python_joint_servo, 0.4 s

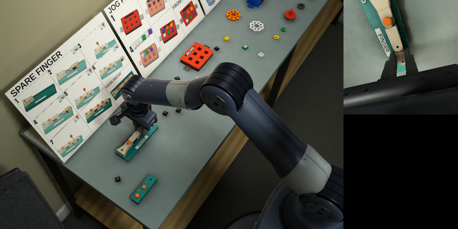R joints 2 62 59 -1 58 94, 641 -21 30, 0 -1 -100, 100 -10 0, 18. Torso joints 524. Base. Camera 195 517 1177, 28 -47 -84, -86 -52 0
arm.servo_j([0.032, 1.086, 1.034, -0.017, 1.017, 1.644])
arm.gripper.move(0.018)
torso.move(0.524)
base.move(0.000, 0.000, 0.000)

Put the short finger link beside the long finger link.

arm.servo_j([0.029, 1.086, 1.033, -0.017, 1.018, 1.647])
arm.gripper.move(0.029)
